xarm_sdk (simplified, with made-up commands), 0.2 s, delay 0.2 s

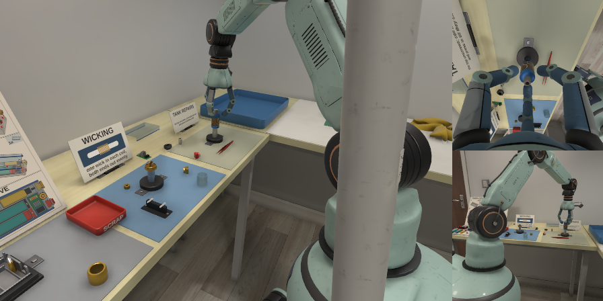R 504 -186 104, 0 1 -100, -99 17 0, 36, tips 0 -26 146, 23 14 146, -22 13 147. Base. Camera -125 475 407, 59 -68 -44, -73 -68 6
arm.set_servo_cartesian([503.7, -185.6, 103.7, 180.0, 0.5, -99.9])
arm.set_gripper_position(216)
arm.move_thumb(0.0, -25.8, 146.3)
arm.move_index(22.6, 13.6, 146.2)
arm.move_middle(-22.3, 13.2, 146.5)
base.move(0.0, 0.0, 0.0)

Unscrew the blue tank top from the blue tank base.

arm.set_servo_cartesian([503.8, -185.6, 103.5, 180.0, 0.5, -99.6])
arm.set_gripper_position(165)
arm.move_thumb(0.0, -21.8, 146.3)
arm.move_index(19.6, 11.6, 146.1)
arm.move_middle(-18.3, 10.2, 146.5)
base.move(0.2, 0.2, 0.0)
